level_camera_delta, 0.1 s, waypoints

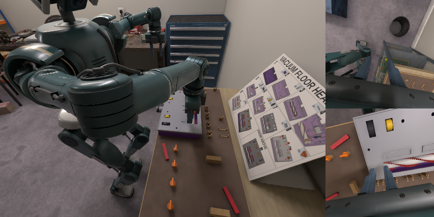R 90 408 403, 0 100 0, 12 0 99, 21. L -50 342 889, 0 100 1, 99 0 -14, 40. Base. Camera 507, -3 66 75, 100 4 0

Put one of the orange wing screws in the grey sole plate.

R480500470500445500500 L501500499500499500500 B500500500
